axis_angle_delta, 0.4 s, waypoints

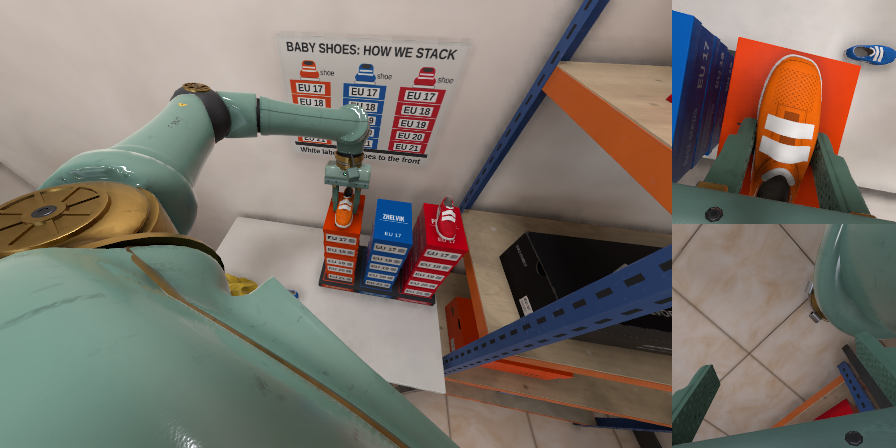R 26 -310 561, 0 1 -100, 1 100 1, 110. L 429 313 1060, -21 -13 -97, -50 86 0, 43. Base. Head 41 50. Camera 86 50 1507, 48 42 -77, 65 -76 0

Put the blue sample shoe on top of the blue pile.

right position: 0.0 0.0 0.0
left position: 0.0 0.0 -0.2; rotation: 0.26 0.92 0.30 0.1; gripper: 6.9
